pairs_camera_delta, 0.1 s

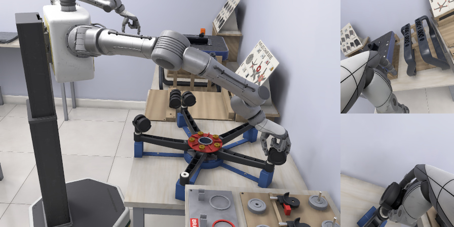R 391 146 1246, 11 91 40, 92 5 -38, 28, tips 14 22 134, 17 84 135, 7 48 68, -11 46 60. L -245 -508 2117, -3 89 46, -92 15 -36, 53, tips 11 -4 134, 17 -98 136, 7 -47 80, -11 -44 71. Base. Camera 1620, 4 -89 -46

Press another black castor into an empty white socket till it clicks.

R: position x=+0 y=+5 z=+3 rotation rx=+0.0 ry=-0.2 rz=+0.2 grip=-15 thumb thumb_x=+5 thumb_y=+39 thumb_z=-13 index index_x=+4 index_y=-38 index_z=-12 middle middle_x=+0 middle_y=+0 middle_z=+0 ring ring_x=+0 ring_y=+0 ring_z=+0 | L: position x=+1 y=+0 z=+0 rotation rx=+0.0 ry=+0.0 rz=+0.1 grip=+1 thumb thumb_x=-1 thumb_y=+0 thumb_z=+0 index index_x=+0 index_y=+0 index_z=+0 middle middle_x=+0 middle_y=+0 middle_z=+0 ring ring_x=+0 ring_y=+0 ring_z=+0 | base forward=+0 left=+0 turn_left=+0.0
